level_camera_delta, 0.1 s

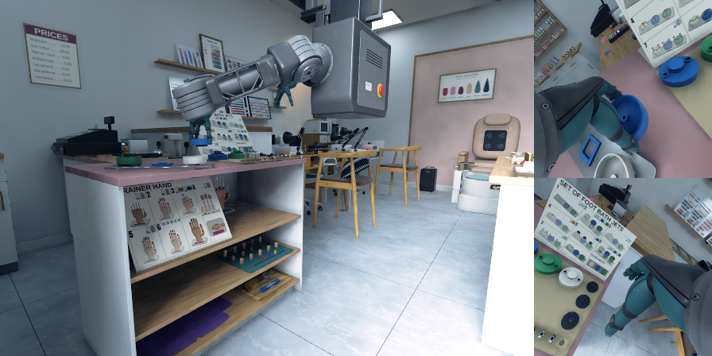R 96 -185 1611, 0 100 0, -76 0 65, 96, tips 15 -12 123, 21 106 124, 4 106 125, -13 107 122. L -285 14 1205, 0 100 -1, 80 0 -60, 86, tips 15 5 125, 23 -98 126, 6 -94 125, -11 -43 55. Base. Camera 916, 0 15 99, 100 0 0

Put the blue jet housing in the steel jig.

R500500500 L462498462500490500485t500482502i500505501m500515499r500500500 B500500500
